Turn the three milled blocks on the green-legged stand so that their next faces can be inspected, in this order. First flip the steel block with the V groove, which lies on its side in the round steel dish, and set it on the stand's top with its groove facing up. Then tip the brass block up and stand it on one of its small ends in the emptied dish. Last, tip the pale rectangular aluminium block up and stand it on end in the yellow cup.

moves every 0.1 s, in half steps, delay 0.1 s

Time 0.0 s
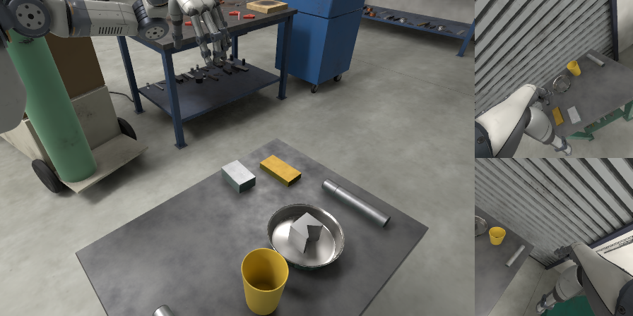C539 R434536301500600500566499425096t515488623i521606624m504606625r487607622l472604602e357516306 L475555398499600500434499575096t515512623i521394624m504394625r487393622l472396602e441555458

hold
Lm500502500
Li498500500m500519499r500511501l500502501
Li496500500m500544485r500542494l502524507
Li495500500m501556462r502564467l506554496
Li496500500m502543456r503553448l507562468
Lm502520467r502526452l504540454
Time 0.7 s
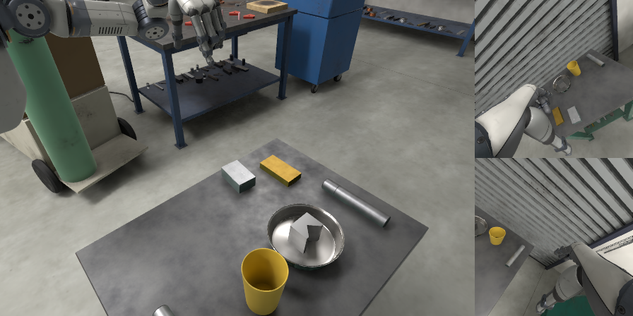C539 R434536301500600500566499425096t515488623i521606624m504606625r487607622l472604602e357516306 L475555398499600500434499575074t515512623i516395624m505451593r489456593l477448599e441555458

Lm501505486r501504474l502514464
Lm501502493l501500485
Lt500499501i500502501m500500495r500500497l501500493
L502508500500498500500t500488501i500517501
L503522497498494502500i500516501r500500499
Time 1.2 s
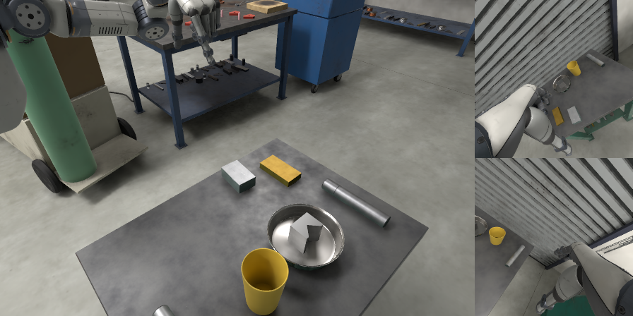C539 R434536301500600500566499425096t515488623i521606624m504606625r487607622l472604602e357516306 L475555398499600500434499575070t515512623i515396624m506457575r490460567l479461561e441555458

L510540490495486505500t500486501
L519560484493478506500
L524568478491474508500i500501500
L529566473490470508500t500496501i500510501m500500499r500499499l500499499
L532558468489468506500t500499500i500500501m501500500r500499500l500499500
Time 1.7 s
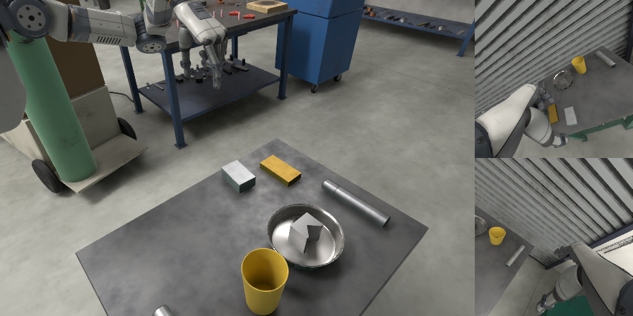C539 R434536301500600499566499425096t515488623i521606624m504606625r487607622l472604602e357516306 L479568394494600494421499562047t515496625i516411625m506456574r490460566l479461559e439563456

L534550468489468506500m500500501
L536546466487468505500m500500501r500500501
L537540465487468505500
L536536466487468505500
L537530465486468503500
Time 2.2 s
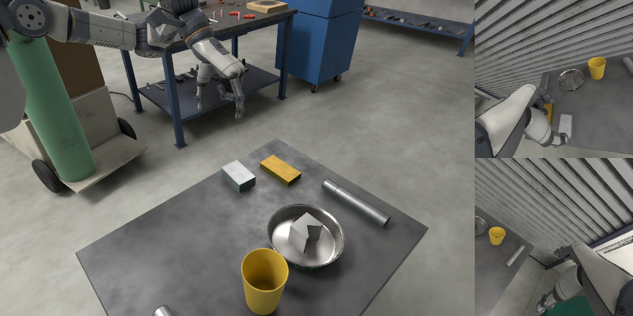C539 R434536301500600499566499425096t515488623i521606624m504606625r487607622l472604602e357516306 L489581384491598480406499535046t515495625i515411626m506456575r490459566l478460559e439566454

L536528466486468501500
L535528464486468501500
L535526464486466501500
L537524463488468501500
L537524461487468499500
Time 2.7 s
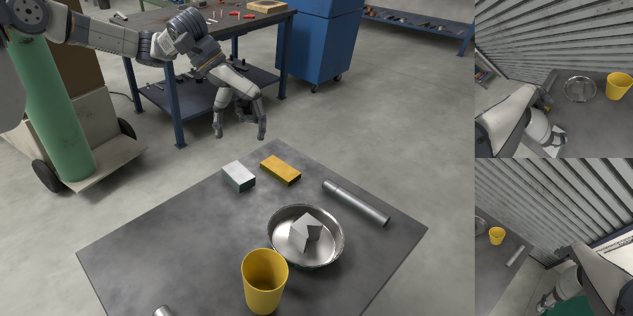C539 R434536301500600499566499425096t515488623i521606624m504606625r487607622l472604602e357516306 L500589372499594465400499502046t515495625i515411626m506456575r490460566l478460559e442572443

L537522461485468497500
L536520459485468497500
L536520459487468497500
L538522459487468497500
L540522457487468495500
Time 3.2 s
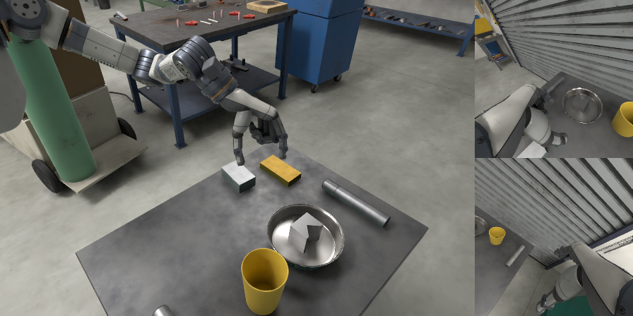C539 R434536301500600499566499425096t515488623i521606624m504606625r487607622l472604602e357516306 L510594362511589455403500475046t515495625i515411626m506456575r490460566l478460559e443577431

L540522457487468495500
L541522454486468493500
L543526452488468492500
L546528449490468492500
L545532451490470492500
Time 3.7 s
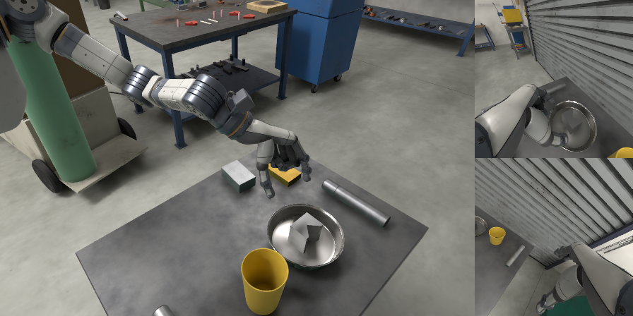C539 R434536301500600499566499425096t515488623i521606624m504606625r487607622l472604602e357516306 L522601349530582451415500448046t515495625i515411626m506456575r490460566l478460559e443580412

L538538457490474492500
L528536469495482495500
L517528482497492497500
L507518494
hold
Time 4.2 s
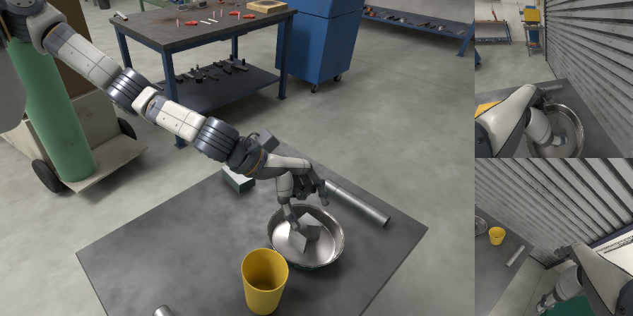C539 R434536301500600499566499425096t515488623i521606624m504606625r487607622l472604602e357516306 L530609340542578453425500434046t515495625i515411626m506456575r490460566l478460559e442574394

hold
hold
hold
L502522498
L501542496
L501546494
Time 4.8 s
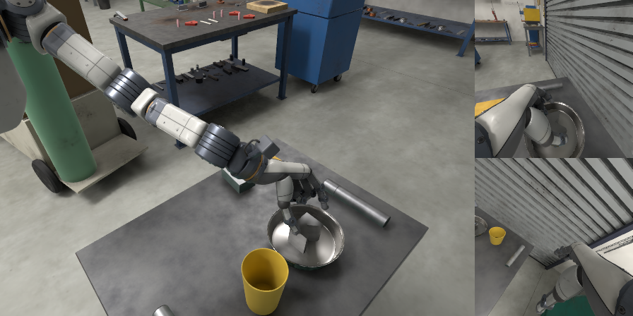C539 R434536301500600499566499425096t515488623i521606624m504606625r487607622l472604602e357516306 L530613340542578453425500434046t515495625i515411626m506456575r490460566l478460559e441574393

L501536496
L500520500
L500506500
hold
hold
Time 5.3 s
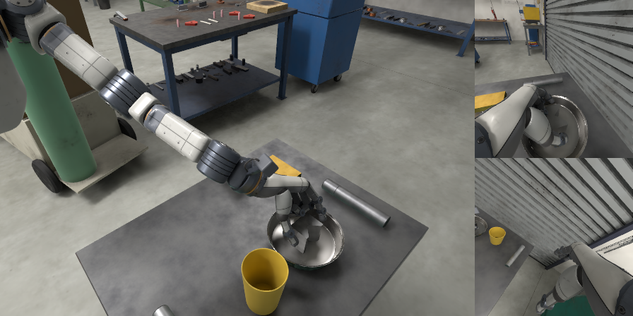C539 R434536301500600499566499425096t515488623i521606624m504606625r487607622l472604602e357516306 L531619339542577452425500434046t515495625i515411626m506456575r490460566l478460559e440573389

Lt500495500i500503500
Lt500489500i500509500
Li500509500
Lt500490500i500509500
Lt500491500i500511500
Lt500501499i500502499
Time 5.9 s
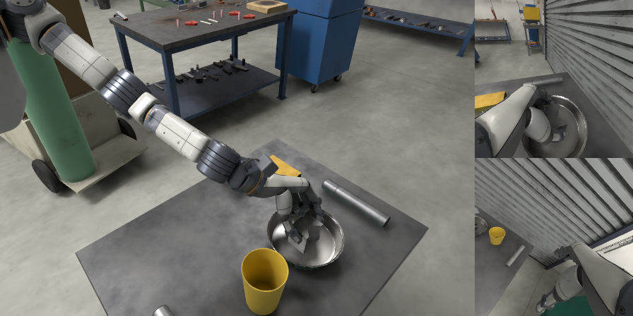C539 R434536301500600500566499425096t515488623i521606624m504606625r487607622l472604602e357516306 L530619339542577452424500434030t515485625i515423626m506456575r490460566l478460559e440573389

Lt500493499i500508499m500500498r500500498l500500499
Lt501483497i502517496m500500497r500500497l501500497
L500498500t501475495i502522495
L500492500m500500497r500500497
L500482500t502472493i503525493m500500497r500500497l501500498
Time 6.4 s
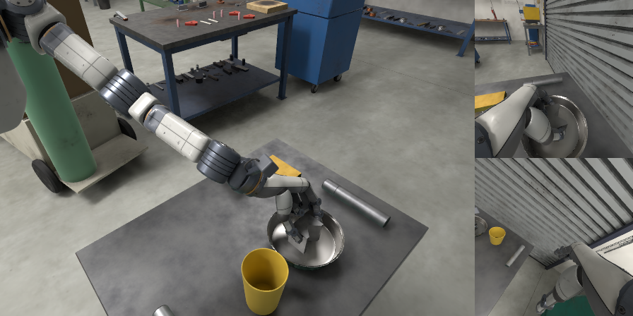C539 R434536301500600500566499425096t515488623i521606624m504606625r487607622l472604602e357516306 L530619339541578453425500434028t515484624i515425625m506456572r490460563l479460557e440573390

L498462498495500497500t503472494i503526493m500500497l500500498
L491446498492500493500m500500497r500500497l500500498
L471442498489500488500m500500497l500500498e496536548
L446450497485500487500e488550558
L425470494483502485500m500500497r500499497l500499498e473558557
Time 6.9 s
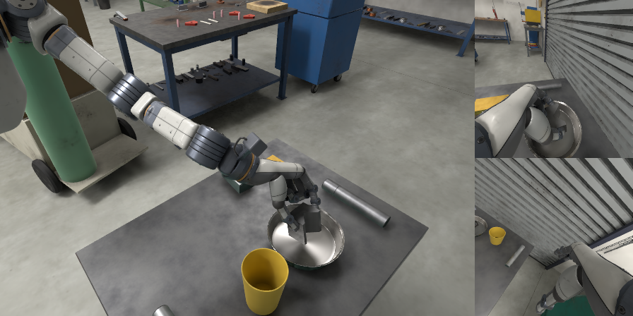C539 R434536301500600500566499425096t515488623i521606624m504606625r487607622l472604602e357516306 L526609339546572448425500434028t513484624i515425625m506456567r490460560l479460554e440578396

L417486493482502481500e464558551
L412502492480500482500m500500497l500499498e457554546
L412510492480500482500
L418522491482502483500t505472493m500499498r499499499l500499499
L425532492483502485500
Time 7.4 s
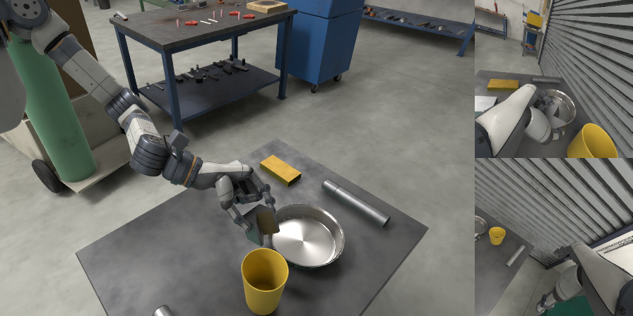C539 R434536301500600500566499425096t515488623i521606624m504606625r487607622l472604602e357516306 L502609337556553436425501434028t513484624i514425625m506456563r490459557l478459551e427596411

L441536494485502489500
L458536497490500492500r500498499
L475528499
L485516499
L496504499500500498500
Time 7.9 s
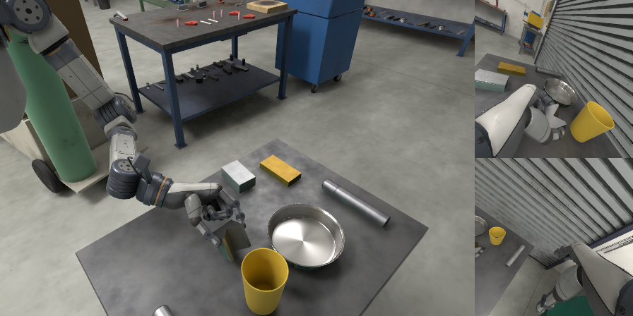C539 R434537301500600500566499425096t515488623i521606624m504606625r487607622l472604602e357516306 L492617337559544433425500434028t513483624i514425625m506455563r490457556l478458551e420601414

hold
hold
hold
hold
hold
hold
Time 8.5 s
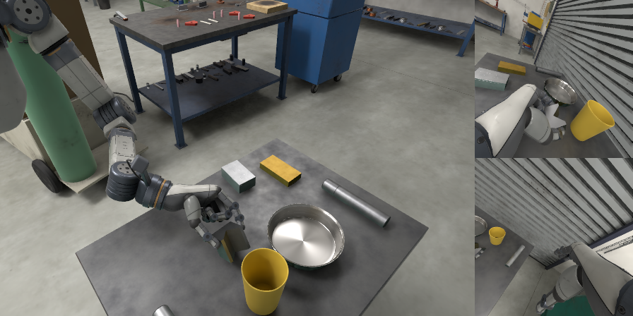C539 R434537301500600500566499425096t515488623i521606624m504606625r487607622l472604602e356516306 L492618336560544433425500434028t513483624i514425625m506455563r490457556l478458551e419601414

L498496502
hold
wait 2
L498504500t506475495i504523495
L498510500498500500500t506477495i503522495
L496514499t505478496i502521496
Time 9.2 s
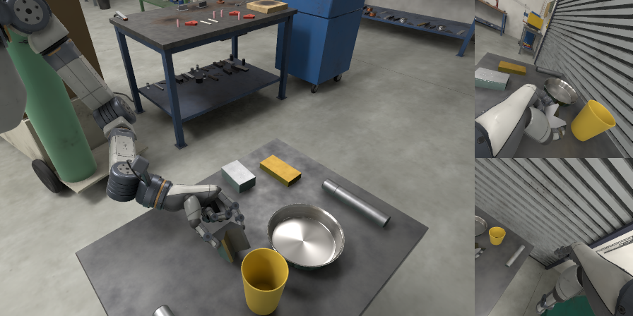C539 R434537301500600500566499425096t515488623i521606624m504606625r487607622l472604602e356516306 L492618337560544433425500434028t514483624i515425625m506455563r490457556l478458551e419601414

L498514500t505479496i502520496e502500502
L498510500t504480496
L499508504502500502500i503519496
L492506510503500503500t502480496i502518496
L487506517506500507500
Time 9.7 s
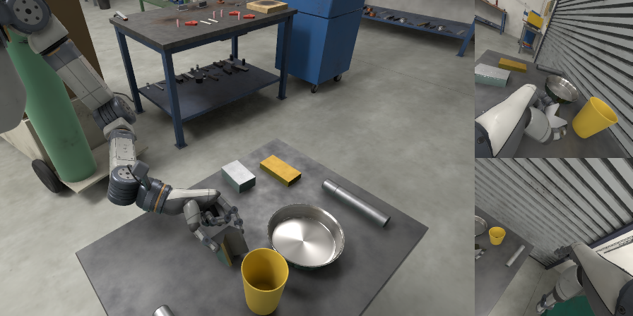C539 R434536301500600500566499425096t515488623i521606624m504606625r487607622l472604602e357516306 L491621336559544432425500434029t516484624i515425625m506455563r490457556l478458551e419601414

L484508520508500507500t501480496
L486508519508498507500t501480497i502517497
L486510519508498507500
L488514519508500507500
L488516519506500507500
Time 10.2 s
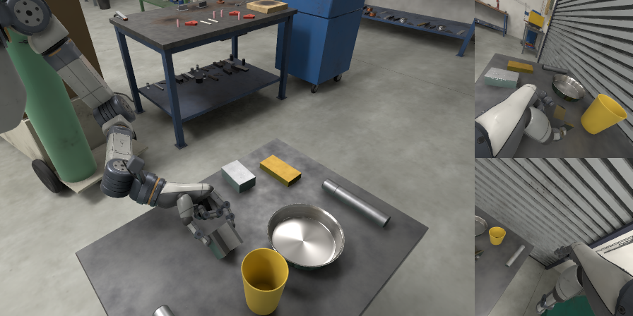C539 R434536301500600500566499425096t515488623i521606624m504606625r487607622l472604602e357516306 L487622341557551435425500434029t516485625i515425625m506455563r490457556l478458551e417602418

L489516517506500507500
L490514512507500505500
L490514510507500505500
L493510506
L497508503t500481496i502518496
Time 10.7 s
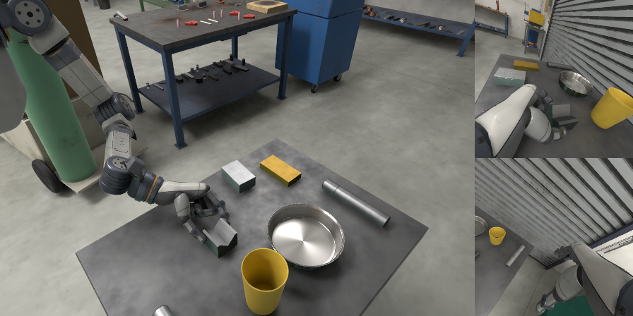C539 R434536301500600500566499425096t515488623i521606624m504606625r487607622l472604602e357516306 L484626345554557438425500434029t517484625i515425626m506455563r490457556l478458551e416603421

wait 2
Lt499490499i500509499
Lt500499500i500499500
Lt500502500i500497500
Lt500504500i500496500
Lt499510500i500490500m500501503r500501502l500501501
Lt499512500i500488500m500501507r500502505l500500503
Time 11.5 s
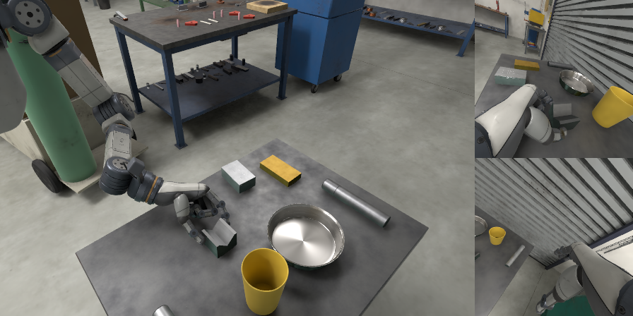C539 R434536301500600500566499425096t515488623i521606624m504606625r487607622l472604602e357516306 L484627345554557438425500434033t517487625i516422626m506455563r490457556l478458551e416603421

Lt498507500i499491500m500501509r500501504l500501503
Lr500502506l501502506
Lm500500505r500501505
hold
Lt500499500r500500502l500500502
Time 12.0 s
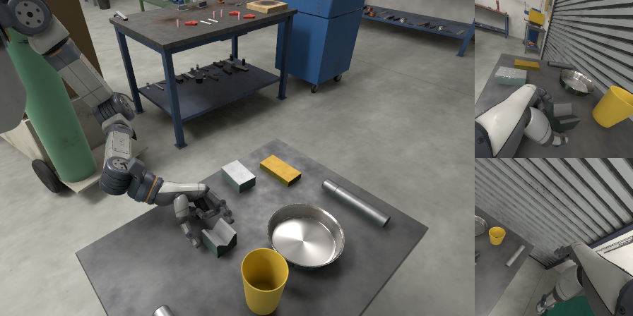C539 R434536301500600500566499425096t515488623i521606624m504606625r487607622l472604602e357516306 L484627345554557438425500434047t515496625i515411626m506457573r490459564l479461558e416603421

Lm500500501r500500502
hold
hold
Ll501500501
L502502500
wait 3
L500492500
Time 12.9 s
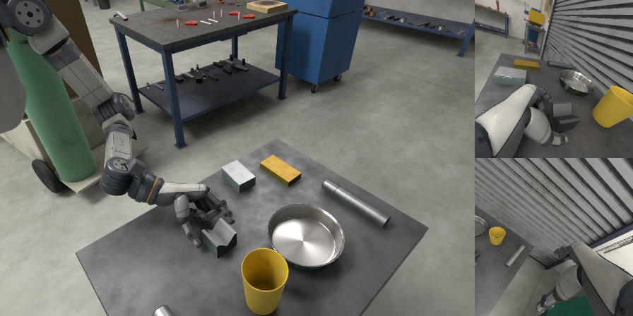C539 R434536301500600500566499425096t515488623i521606624m504606625r487607622l472604602e357516306 L484627345554557438425500434046t515495625i515411626m506457574r490459566l479461560e416603421

L500478500e511496502
L505454505500500502500e517492504
L513436512503500503500e524488505
L533430530510500508500e535480511
L551440548515498513500e544472515
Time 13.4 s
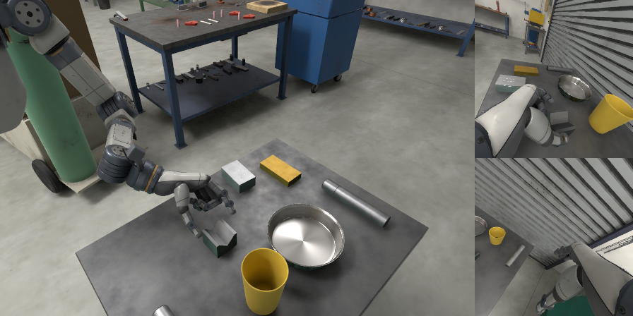C539 R434536301500600500566499425096t515488623i521606624m504606625r487607622l472604602e357516306 L486617347553560439425499434046t515495625i515411626m506457574r490459566l479461560e421600423

L566456561518498517500e549466520
L572474566520500518500e547462520
L572486568523500520500e545462519
L571492564523500520500e541462511
L571500564523498520500e540462506
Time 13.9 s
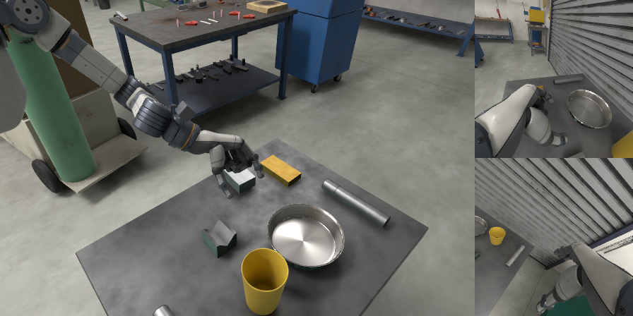C539 R434536301500600499566499425096t515488623i521606624m504606625r487607622l472604602e356516306 L502609363543576451425500434046t515495625i515411626m506457574r490459566l479461560e431592427

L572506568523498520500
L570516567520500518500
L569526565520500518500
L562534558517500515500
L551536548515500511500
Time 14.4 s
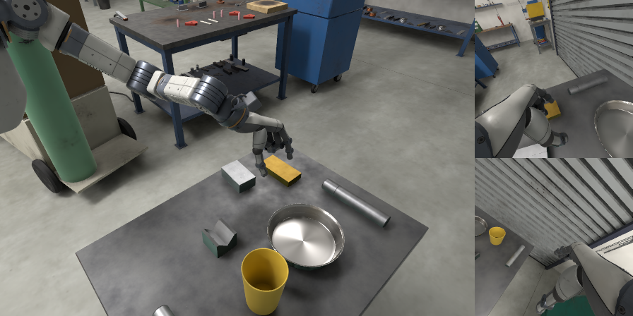C539 R434536301500600499566499425096t515488623i521606624m504606625r487607622l472604602e357516306 L521613381528591468425499434046t515495625i515411626m506457574r490459566l479461560e441582427

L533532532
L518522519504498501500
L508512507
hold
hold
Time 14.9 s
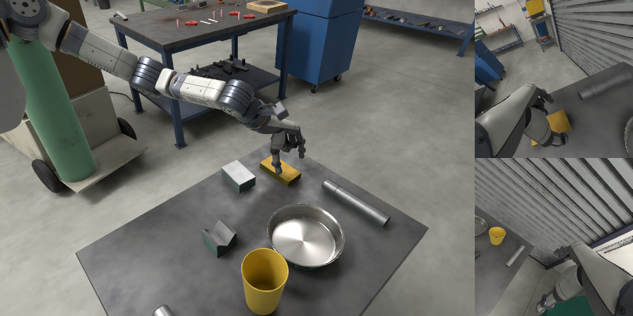C539 R434536301500600499566499425096t515488623i521606624m504606625r487607622l472604602e357516306 L529620389522594475425500434046t515495625i515411626m506457574r490459566l479461560e443579424

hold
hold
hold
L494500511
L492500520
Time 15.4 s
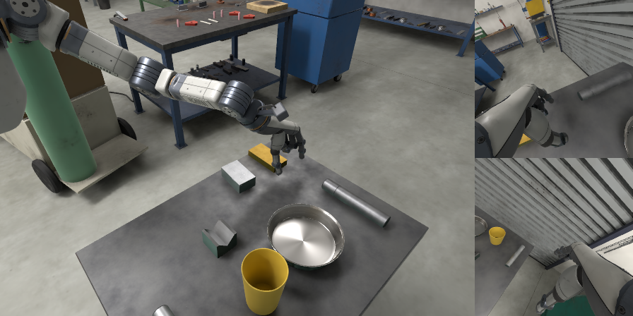C539 R434536301500600500566499425096t515488623i521606624m504606625r487607622l472604602e357516306 L529620389523594475425500433046t515495625i515411626m506457574r490459566l479461560e443579424

L495498515
hold
hold
hold
L485492526
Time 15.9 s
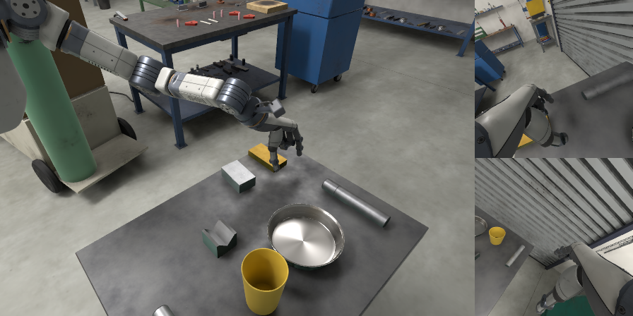C539 R434536301500600500566499425096t515488623i521606624m504606625r487607622l472604602e357516306 L528620392523594475425500433046t515495625i515411626m506457574r490459566l479461560e442580427

L472486549500502500500
L470494550e482496567
L477510536
L490512519
hold
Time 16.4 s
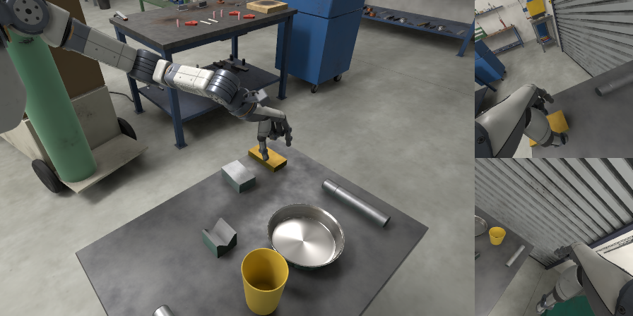C539 R434536301500600500566499425096t515488623i521606624m504606625r487607622l472604602e357516306 L522620402523594475425500434046t515495625i515411626m506457574r490459566l479461560e438580440

hold
hold
L500526502
L501548504
L501552504500498500500
L500542502
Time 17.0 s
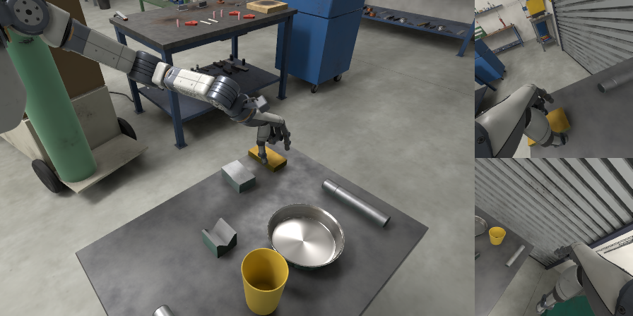C539 R434536301500600500566499425096t515488623i521606624m504606625r487607622l472604602e357516306 L522626403522594475425500434046t515495625i515411626m506457574r490459566l479461560e437582439

L500524500
hold
hold
Li500501500
Lt499495500i500504500
Lt499489500i500510500
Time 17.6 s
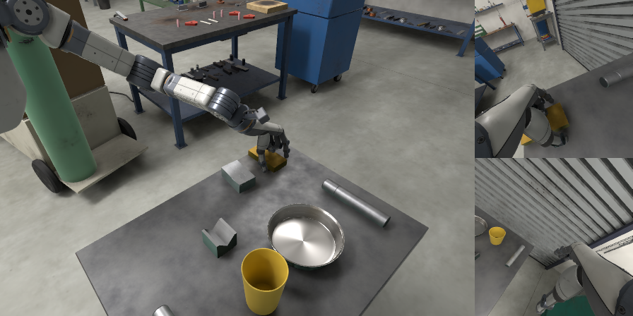C539 R434536301500600499566499425096t515488623i521606624m504606625r487607622l472604602e357516306 L522630403523594475425500433045t515495625i515412626m506457574r490459566l479461560e437583438

Li500510500
Lt500490500i501510500
Lt500491500i501512500
Lt500491500i500506500
Lt500499499i500504499
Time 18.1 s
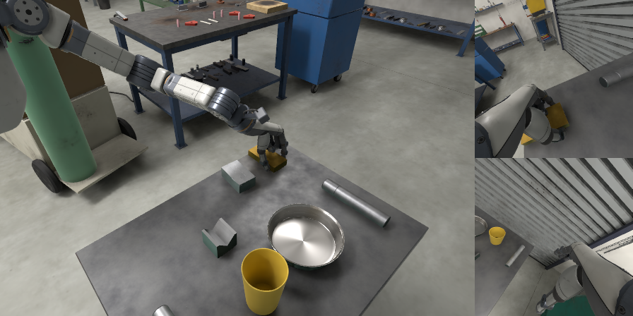C539 R434536301500600500566499425096t515488623i521606624m504606625r487607622l472604602e357516306 L522630403523594475425500433030t515486625i515424626m506457574r490459566l479461560e437583438

Lt500490498i501512497m500500498r500500498l500500498
Lt501482497i503521495m500500497r500500497
Lt501477496i503522494m500500497l501500497
L500500500t501476495i503524494m500500497r500500497l501500497
L498492500t501475495m500500497r500500497
L497482503t501476495m500500497l500500498
L497464507m500500497r500500497l500500498
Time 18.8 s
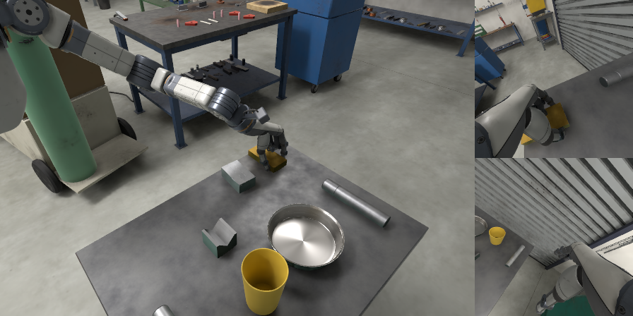C539 R434537301500600500566499425096t515488623i521606624m504606625r487607622l472604602e357516306 L521630403522594475425500433028t515485624i516426625m506456569r490460562l479461556e436583439

L494448510
L490438510m500500497r500499497l500499498
L488436509e506476527
L489434506m500500497r500499498l500499498e507474525
L490430500498500498500e508478517
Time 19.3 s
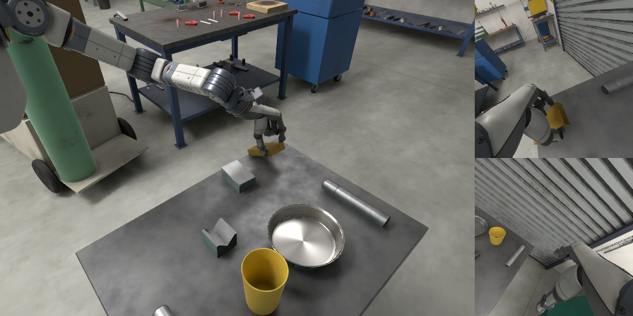C539 R434537301500600500566499425096t515488623i521606624m504606625r487607622l472604602e357516306 L519616405523594475425500433028t514485624i516426625m506456565r490459558l479460553e437578445

L495430478495500497500t504476496m500499498r499499498l500499498e512484497
L500430455492500493500e519488475
L508442433492500491500e523496456
L511460418492500491500
L515474411490500490500
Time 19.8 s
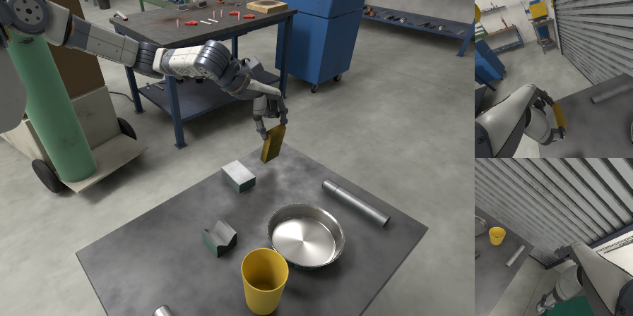C539 R434536301500600499566499425096t515488623i521606624m504606625r487607622l472604602e357516306 L519602396526592471425500433029t514485625i516426625m506455563r490458556l478459551e441576441

L517482406487500488500
L517488406487500488500
L515490409487502488500t504476495i502524494r500499500
L515492409488502490500
L515494409490500490500
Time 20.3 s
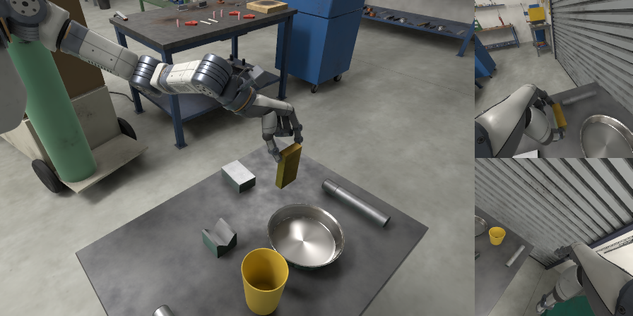C539 R434536301500600499566499425096t515488623i521606624m504606625r487607622l472604602e357516306 L524598368535585460425500434029t514485625i515426625m506455563r490458556l478459551e445578417

L515496409490500490500
L514498413490500490500
L513500426492500491500
L510500441495500495500
L506498462
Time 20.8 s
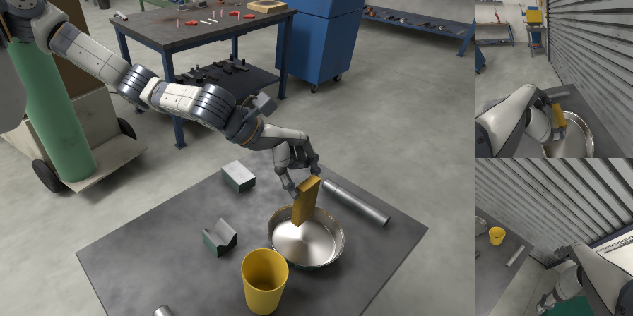C539 R434537301500600499566499425096t515488623i521606624m504606625r487607622l472604602e357516306 L529599347541579454425500434029t515485625i514426625m506455563r490457556l478459551e444575401

L501498477498500498500
L500496492
hold
hold
hold
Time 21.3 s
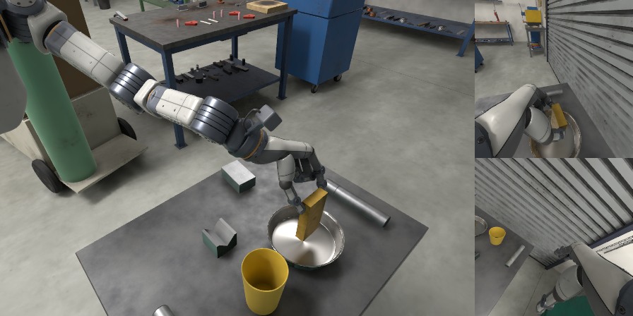C539 R434537301500600500566499425096t515488623i521606624m504606625r487607622l472604602e357516306 L530599340542578453425500433029t515485625i514426625m506455563r490457556l478459551e443572395

hold
L498496500
L498500502
L499510504502500500500
L501520506504500499500
